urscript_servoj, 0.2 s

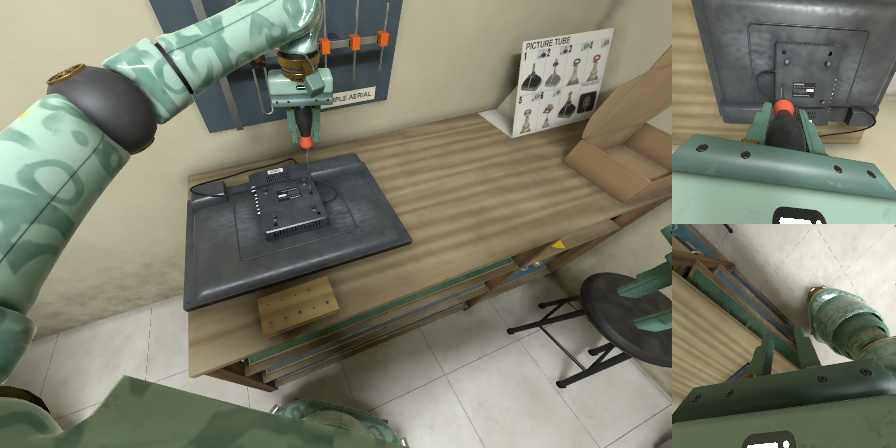R joints 96 81 -69 136 -124 126 101, 355 -328 968, -1 1 -100, -100 0 1, 30. L joints 101 21 -76 62 130 -130 -73, 628 172 959, -3 1 -100, -34 94 2, 35. Torso joints 237. Base. Head 11 53. Camera 183 15 1263, 59 12 -80, 20 -98 0
servoj([1.6689, 1.4162, -1.1967, 2.3735, -2.1611, 2.1931, 1.7689]) # right
rq_move(186) # right
servoj([1.7606, 0.3690, -1.3188, 1.0804, 2.2622, -2.2683, -1.2819]) # left
rq_move(175) # left
set_torso([0.237])
set_base([0.000, 0.000, 0.0000])
set_head([0.2001, 0.9214])

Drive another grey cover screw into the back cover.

servoj([1.6681, 1.4164, -1.1969, 2.3737, -2.1610, 2.1923, 1.7694]) # right
servoj([1.8128, 0.3864, -1.4236, 1.0832, 2.2997, -2.1695, -0.8098]) # left
rq_move(255) # left
set_base([0.000, 0.000, -0.0003])
